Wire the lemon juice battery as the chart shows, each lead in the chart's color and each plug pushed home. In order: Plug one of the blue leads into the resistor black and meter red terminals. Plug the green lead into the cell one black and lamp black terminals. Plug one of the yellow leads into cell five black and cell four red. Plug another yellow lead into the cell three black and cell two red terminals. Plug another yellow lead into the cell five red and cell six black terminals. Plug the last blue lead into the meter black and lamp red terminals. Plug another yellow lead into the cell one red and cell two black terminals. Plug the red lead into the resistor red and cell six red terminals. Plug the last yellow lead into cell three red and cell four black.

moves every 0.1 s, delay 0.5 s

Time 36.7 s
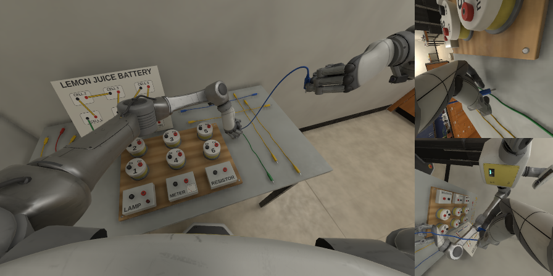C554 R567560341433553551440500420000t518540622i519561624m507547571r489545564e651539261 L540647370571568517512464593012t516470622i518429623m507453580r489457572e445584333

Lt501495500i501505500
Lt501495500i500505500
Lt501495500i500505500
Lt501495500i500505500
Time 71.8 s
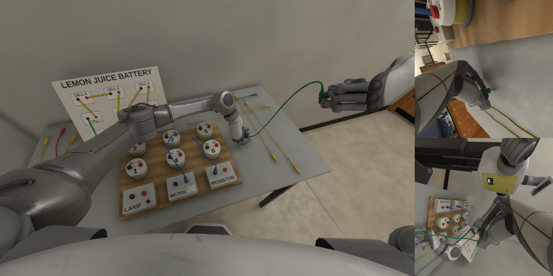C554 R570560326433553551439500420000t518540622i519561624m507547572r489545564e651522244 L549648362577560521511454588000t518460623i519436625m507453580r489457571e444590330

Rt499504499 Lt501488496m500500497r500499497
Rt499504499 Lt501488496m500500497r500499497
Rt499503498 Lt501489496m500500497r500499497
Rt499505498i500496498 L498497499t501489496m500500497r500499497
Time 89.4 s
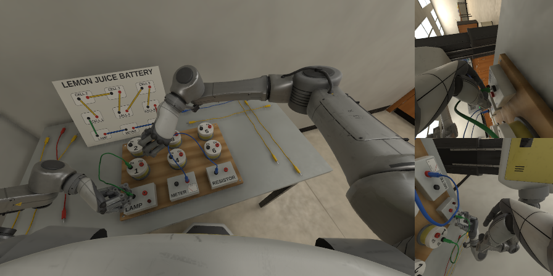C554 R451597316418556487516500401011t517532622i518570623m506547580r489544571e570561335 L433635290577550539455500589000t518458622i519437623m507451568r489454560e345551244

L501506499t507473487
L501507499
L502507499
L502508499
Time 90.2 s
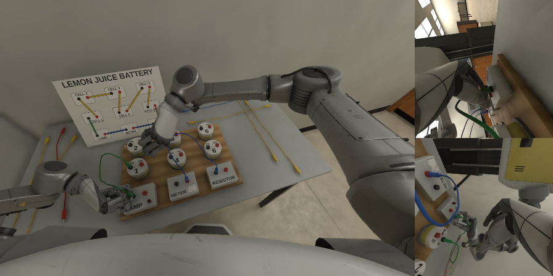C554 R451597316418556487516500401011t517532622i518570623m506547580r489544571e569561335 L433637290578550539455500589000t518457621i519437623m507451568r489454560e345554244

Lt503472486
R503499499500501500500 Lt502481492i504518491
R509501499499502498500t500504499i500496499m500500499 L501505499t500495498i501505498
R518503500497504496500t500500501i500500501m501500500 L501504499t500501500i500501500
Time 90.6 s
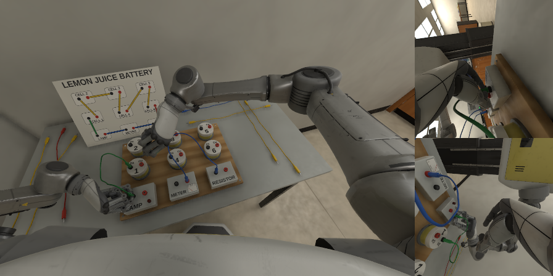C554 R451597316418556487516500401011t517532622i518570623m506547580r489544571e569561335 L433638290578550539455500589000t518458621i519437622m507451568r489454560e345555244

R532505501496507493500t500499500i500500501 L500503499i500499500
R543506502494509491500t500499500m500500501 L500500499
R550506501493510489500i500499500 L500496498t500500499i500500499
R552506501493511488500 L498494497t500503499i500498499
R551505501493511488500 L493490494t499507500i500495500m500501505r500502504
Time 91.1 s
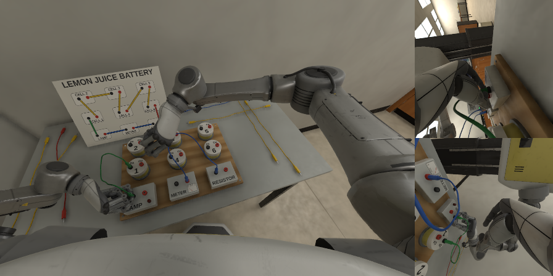C554 R454597316419558488514498401008t517534622i518569623m506547579r489544571e571561335 L433639290577550539455500589000t518459621i519437623m507451568r489454560e345555244

R551505502493511488500 L488485492t498508501i499494501m500502508r500501506
R551505502493511488500 L484478491t499505501i499497501m500502508r500500507
R551505502493511488500e536481481 L482470491i500500501m500500506r500501506
R551505502493511488500 L485461494m500500505r500501505
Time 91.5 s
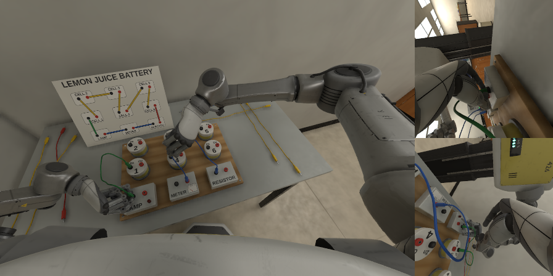C554 R472600317427568493498489401010t517533622i518570624m507547580r489544571e587558332 L433638290577550539455500589001t518460621i519435623m507451568r489454560e345555243

R551505502493511488500 L488454497i500501500r500502504
R551506503493511488500 L490450499m500500502
R551506503493511488500 L491448500t500501501
R551506503493511488500 L492450499
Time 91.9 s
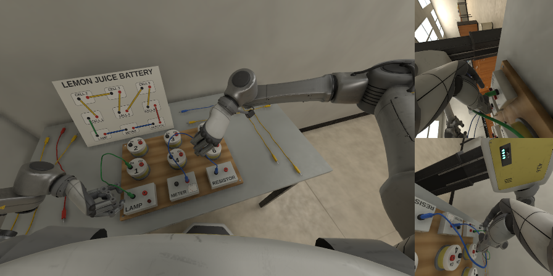C554 R494603318439579498479481404009t517533622i518569624m507547580r489544571e606552324 L427631287577550539455500589010t517468621i518429623m507454576r489455567e345544243

R550505503493511488500 L492454499
R550505502493511488500 L495466499
R550505502493511488500 L497480499
R549506504493511488500e516485478 L498491498
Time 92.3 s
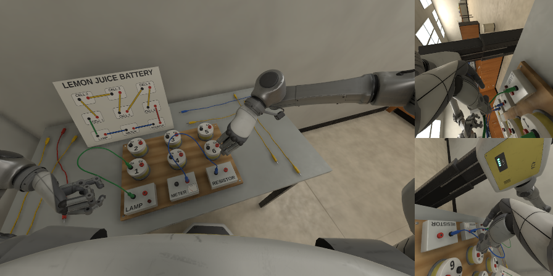C554 R517607320453588498459477412009t517533622i518569624m507547580r489544571e621545314 L421612286577550539455500589009t517468622i518430624m507453580r489457571e352514249

R549506504493511488500 L499497499
R550506504493511488500
R550507504493511487500
R548510503493511487500
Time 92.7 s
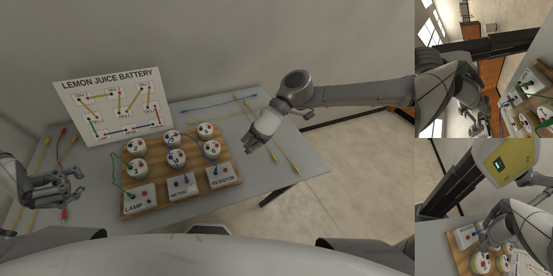C554 R538610321468595495441476423009t517533622i518569624m507547580r489544571e631539303 L418596286577551539455500589010t517468622i518430624m507453580r489457571e366491253

R546516503493511487500
R542524504494511488500
R539531504494511488500
R537534503493511488500e497508507
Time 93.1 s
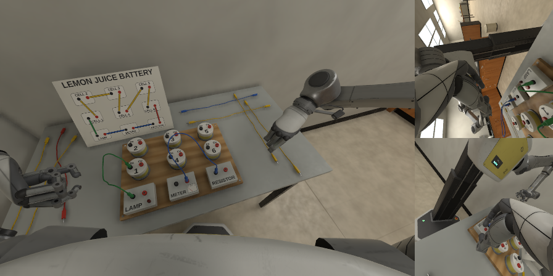C554 R561612323483598489425480437009t517533622i518569624m507547580r489544571e639534293 L417594286577550539455500589010t517468622i518430624m507453580r489457571e368489253

R534535503494510489500e496511509
R526534502496508491500
R518533500497505493500
R509531500499502496500
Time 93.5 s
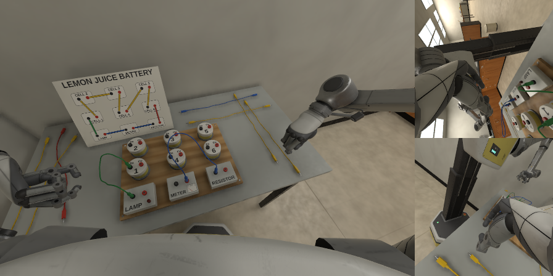C554 R580620325498598481413489452009t517533622i518569624m507547580r489544571e642533288 L417594286577550539455500589010t517468622i518430624m507453580r489457571e367489253

R503528500
R499520500
R499511499
R499505499
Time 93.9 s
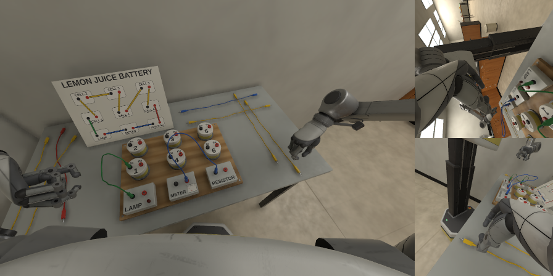C554 R594635325508595471406498465009t517533622i518569624m507547580r489544571e641538290 L417594286577550539455500589010t517468622i518430624m507453580r489457571e367489253

R500501499
hold
hold
hold
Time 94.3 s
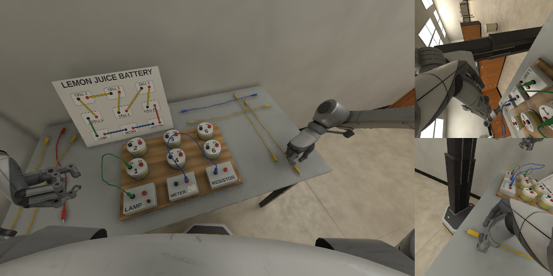C554 R595646325510595470406499466009t517533622i518569624m507547580r489544571e639545293 L417594286577550539455500589010t517468622i518430624m507453580r489457571e368489252

hold
R499499499 L499500499
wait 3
R502502496
R503505492
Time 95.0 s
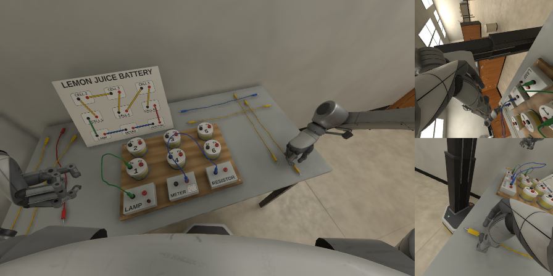C554 R595647325510595471406500466009t517533622i518569624m507547580r489544571e639545293 L417594286577550539455500589010t517468622i518430624m507453580r489457571e367489253

R505508487500501500500
R506511486
R504511489
R502509494
R501507498
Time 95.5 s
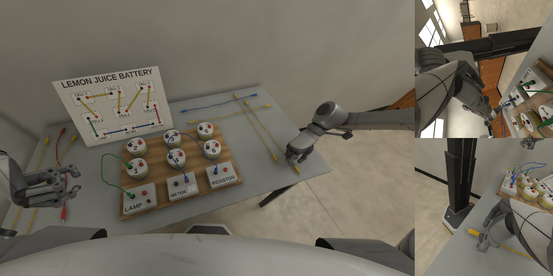C554 R596647324510595471406500466009t517533622i518569624m507547580r489544571e639546293 L417594286577550539455500589010t517468622i518430624m507453580r489457571e367489253

R500505499
R500503499
hold
Rt500500501
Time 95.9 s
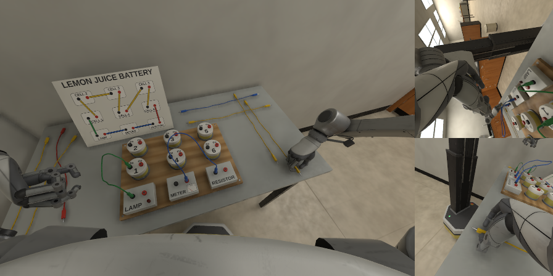C554 R597652320510595471406500467009t517533622i518569624m507547580r489544571e641547291 L417594286577550539455500589010t517468622i518430624m507453580r489457571e367489253

Ri500499501
Rt500504501i500496501
hold
Rt501505500i501495500
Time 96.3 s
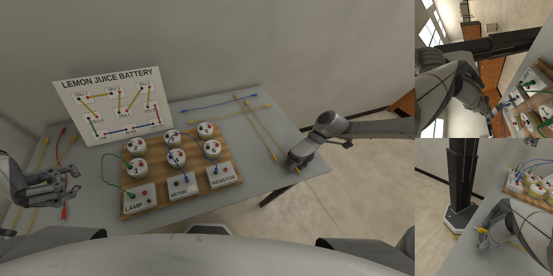C554 R598653320510595471406499467009t517533622i518568623m507547580r489544571e641549291 L417594286577550539455500589010t517468622i518430624m507453580r489457571e368489253

Rt501505500i501495500
Rt501505500i500495500
Rt500500501i499500500
Rt500502499i500498499m500500499
Rt500504498i501496498m500500497r500500497
Rt500504499m500500496
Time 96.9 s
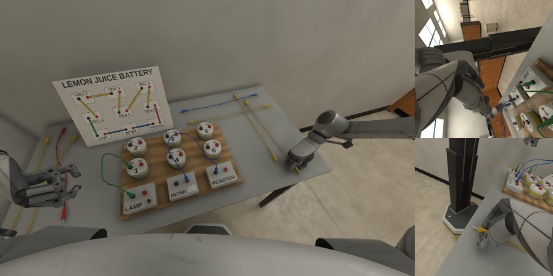C554 R598653320510595471406500467003t517536622i519565624m507547580r489544571e641549291 L417594286577550539455500589010t517468622i518430624m507453580r489457571e367489253

Rt500504499r500500497
Rt500504499m500500497r500500497
hold
R500501499t500504499m500500497r500501498 Lt500501500i500499500
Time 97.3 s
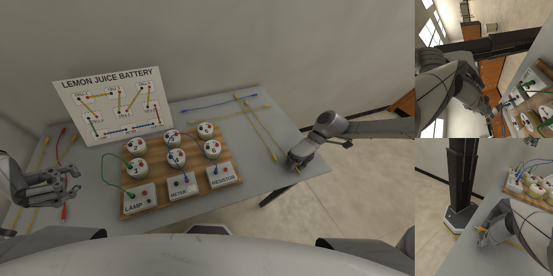C554 R598653320510595471406500467000t518538622i519563623m507547580r489544571e641549291 L417594286577550539455500589010t517468622i518430624m507453580r489457571e367489253

R500498499
R500495499 Li500499500
R500488499501499500500t500504499m500501499r500500499
R498481498503498502500t500503499i500497499m500501499
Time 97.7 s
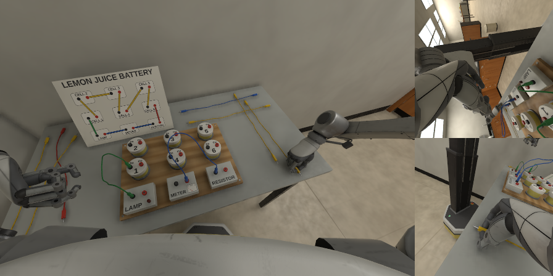C554 R598654320510595471406500467000t518538621i519562623m507547575r489544567e641549291 L417594286577550539455500589010t517468622i518430624m507453580r489457571e367489253

R496473496506497505500t500502500i500498500r500501498
R495471495508496506500t500502500r500501499
R496481497506498505500i500498499 Le495505493
Rt500502499e501495498 Le491508488
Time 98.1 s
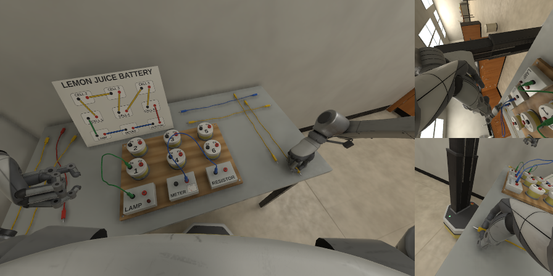C554 R597652320510595471406500467000t518540621i520561623m507547573r489545565e641548291 L417594286577550539455500589012t516469622i518429624m507453580r489457571e367489253

R500499499500500500500 Le491508488
R498492499503498502500t500503499 L500500500
R495479496508496506500t500503499 L502500500
R493468493512495509500t500503499i501497499 L510500502501501501500
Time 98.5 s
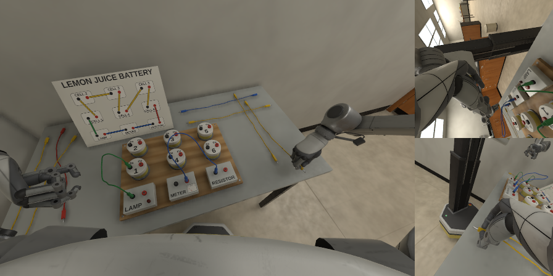C554 R596642319505598481407497462000t518539622i519561623m507548572r489545564e644542284 L417594286577550539455500589012t516469622i518429624m507453580r489457571e367489253

R493465493513494510500t500503499 L521501506503502501500
R493466494513494510500t500504499i501496499m500500499 L533502512504504501500
R492466494513494510500t500505498m500500498r500500499 L542503517505505501500
R492469495512494510500t500506498i500495498m500500497r500501498 L544504518505505501500
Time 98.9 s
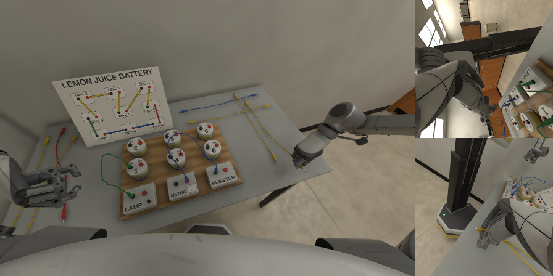C554 R595639319502599484408496460000t518539622i519561623m507548572r489545564e645539282 L417594286577550539455500589012t516469622i518429624m507453580r489457571e365492248

R493472495511495509500t500507498 L541503516505505501500
R493473495511495508500t500507497i501494497m500501498r500501498 L538502515505504501500e465587496
R493472495511495509500t500507497 L538502515505504501500e468614501
R492471495512495509500t500508497i501493497 L541503518505504501500
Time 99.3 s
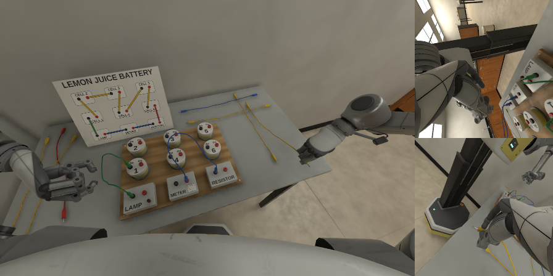C554 R591625318489599504413492451000t518540622i520561623m507548571r489545564e649533270 L428595291578550538459496591012t516469622i518429624m507453580r489457571e362496249

R492470495512494509500t500508497r500500499 L546504520505504502500e501591545
R493469496513494510500t500508497 L549504520505505502500e514568558
R494468495513494511500t500508497 L549503520505506502500
R493468494513494511500t500508497 L549503518505506502500
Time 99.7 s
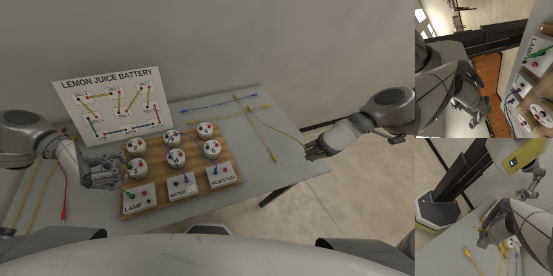C554 R587612317475595519418491443000t518540622i519561623m507548568r489547561e651528258 L446596298580548535466488593012t516469622i518429624m507453580r489457571e349521249

R493469494513494510500t500508497 L548503517506505502500
R492469494513494509500t500508497 L547503518506505502500
R492471495512494509500t500508497 L547503519505505502500
R493474496511495509500t500508497 L547504519505505501500
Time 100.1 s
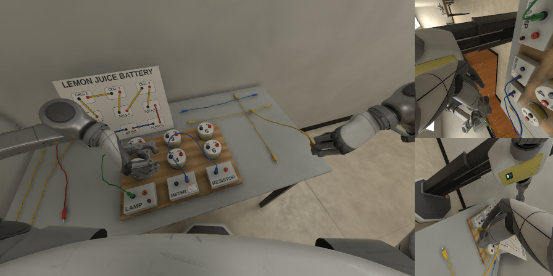C554 R584599315461586534425491435000t518540622i519561623m507549568r489547560e652523248 L466598307582547533473480594012t516469622i518429624m507453580r489457571e348561265

R494476496510495508500t500508497 L546506519505505501500
R494477496509496507500t500508497 L544507518506505502500
R494480497507497505500t499507497 L542510517506505502500
R496482497505498504500t499505498i501496498 L540514516505505502500
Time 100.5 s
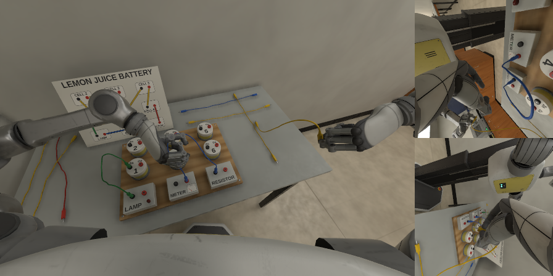C554 R580585314446572545432495427000t518540622i519561623m507549568r489547560e651520239 L487600315583547530482472594012t516469622i518429624m507453580r489457571e362574293

R497483498504498503500t499503499i501497499m500499501r500499501 L538517516505504501500
R497483499503499502500t499503499m500499502r500499503 L537519517505504501500
R497485499t499503499m500499503 L537519517505504501500
R498487498t499504499 L537519516505505501500
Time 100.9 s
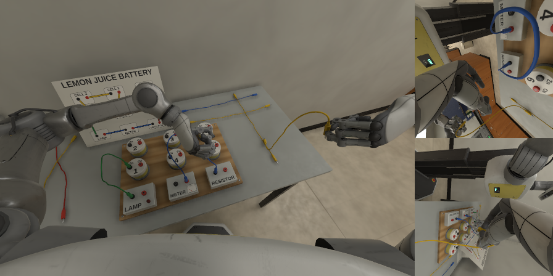C554 R577574313436558550437498422000t518540622i519561623m507549568r489547560e650518233 L508602323584547527490463593012t516469622i518429624m507453580r489457571e381579313

R499488498t499504499m500500502r500499501 L537519516505505502500
R499489499t499504499 L537519516505504502500
R499490499500499501500t499503499 L536518516505504501500
R498490499t499503498r500500501 L534517516505504501500
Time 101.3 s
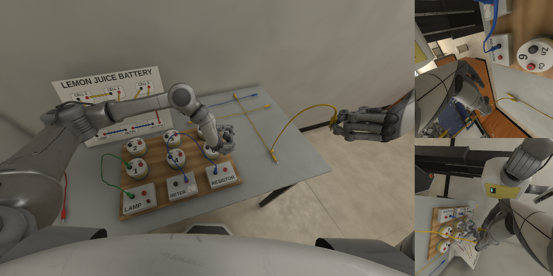C554 R576567313433554551439500421000t518540622i520561624m507548570r489546562e649517230 L525610330585547524498457590012t516469622i518429624m507453580r489457571e400583324

R498492499t499503498 L526514513504503501500
R498494499t499504498 L517510508
R498497498501500500500t499504499 L507506504501500500500
R498498498t499504499
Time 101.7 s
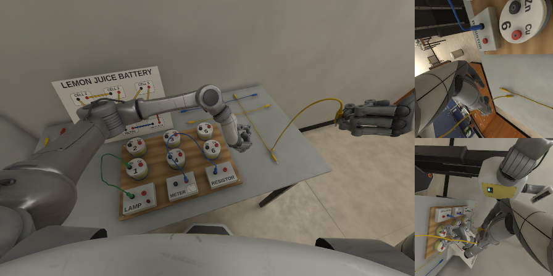C554 R576563313433554551439500421000t518540623i520561624m507548572r489545563e648516229 L543618337586547521506450587012t516469622i518429624m507453580r489457571e419585330

Rt499504499
Rt499504499
Rt499504499
Rt499504498
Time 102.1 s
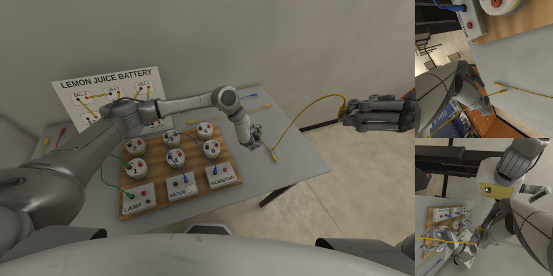C554 R575560313432553551440499420000t518540622i520561624m507548572r489545564e648516229 L554623342586547519510447584012t516469622i518429624m507453580r489457571e432586332

Rt499504498
R498500498t499503498 L498498500
Rt499504499
R498499499t499504499 L498499499
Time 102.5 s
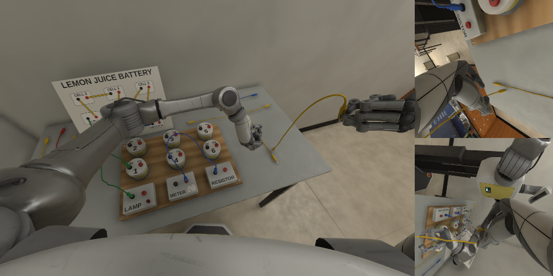C554 R575560313432553551440500420000t518540623i520561624m507548572r489545564e648516229 L554623342586547520510446584012t516469622i518429624m507453580r489457571e433586332

Rt499504499
Rt499504498
R498499500t499504498
R496499503t499504498 L497499499
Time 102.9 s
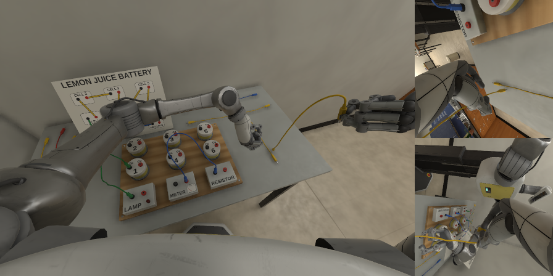C554 R575560312432553551440500420000t518540622i520561624m507548572r489545564e648516229 L553623342586547520510446584012t516469622i518429624m507453580r489457571e433586332

R492499509t499504499 L495499499
R487499516t499504499 L492499500
R483499522t499504499 L490499500
R481499526t499504498 L490499499
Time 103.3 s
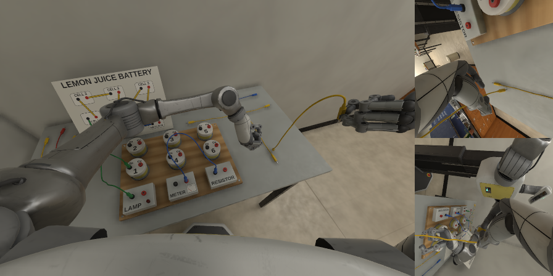C554 R575560313432553551440500420000t518540622i520561624m507548572r489545564e648516229 L553623342586547520510446584012t516469622i518429624m507453580r489457571e433586332

R480499527t499504498 L490499499
R480498526t499505498i500496498r500500499e499504536 L489499499
R480498526t499505498i500495498m500500499 L489499499
R480498525t499506497m500500498r500501498 L489499499
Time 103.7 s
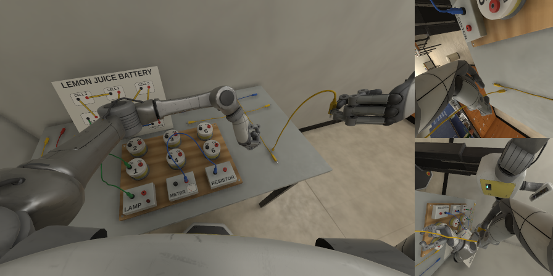C554 R571560318432553551440500420000t518540623i520561624m507548572r489545564e649517234 L551623343586547520510446584012t516469622i518429624m507453580r489457571e431586332

R480499525t499507497i501493497m500501497r500501498 L489499500
R480499523t499507497r500501498 L489499500
R479499518t499507498m500501498r500501498 L490499499
R479499511t499507498i501494497 L489499499
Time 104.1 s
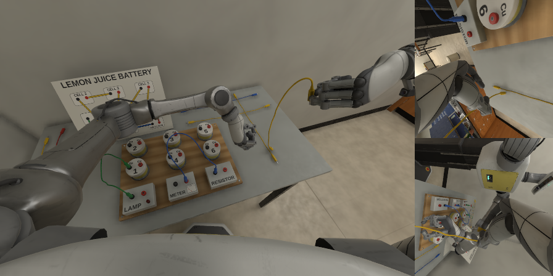C554 R563560330432553551440500420000t518540622i519561624m507548572r489545564e650520249 L547623342586547520510446584012t516469622i518429624m507453580r489457571e427586331

R478499505t499507497 L489499498
R477499501t499506498i501496498 L489499498
R477498500t499504498i501497498m500499501r500499501 L489499499
R477498500t499504498m500499502r500499502 L489499500
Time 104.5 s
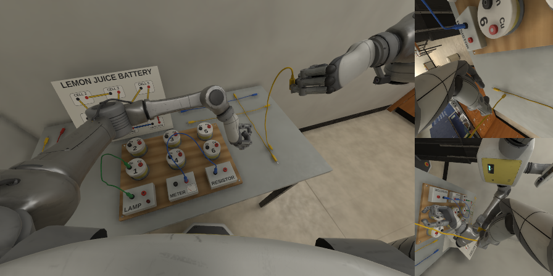C554 R555560341432553551440500420000t518540622i519560624m507549569r489546561e648521263 L543623343586547520510446584012t516469622i518429624m507453580r489457571e424586330

R476499501t499504499i500497499m500499503r500499503 L490499500
R476499501t499504499 L490499500
R477499500t499504499m500500502 L489499499
R477499500t499504498 L489499499
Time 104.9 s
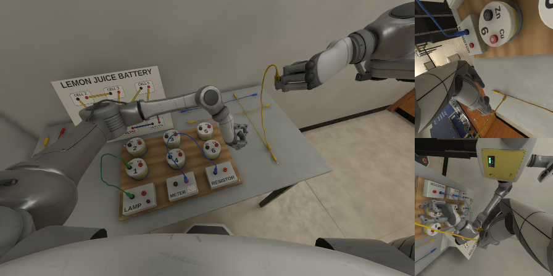C554 R546560343432553551440500420000t518540622i519560624m507549568r489547560e646522271 L539623343586547520510446584012t516469622i518429624m507453580r489457571e420586330

R477499500t499504498 L489499499
R479499501t499504498 L489499499
R484499500t499504498e493496512 L489499499
R497498498t499504498e498495502 L490499499
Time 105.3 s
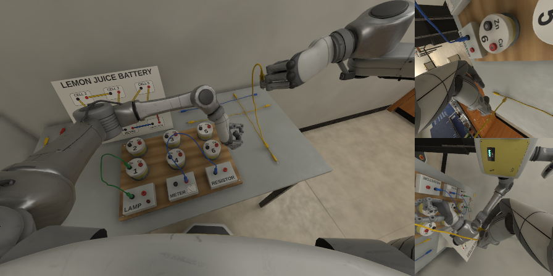C554 R536560344432553551440500420000t518540623i519561624m507548571r489545563e643522278 L535623343586547520510446584012t516469622i518429624m507453580r489457571e416586329

R513496497t499504498e504499492 L490499499
R528495496t499504499 L490499499
R536495495t499504499 L491498499
R539495495t499504498i501496498 L494495499499498501500
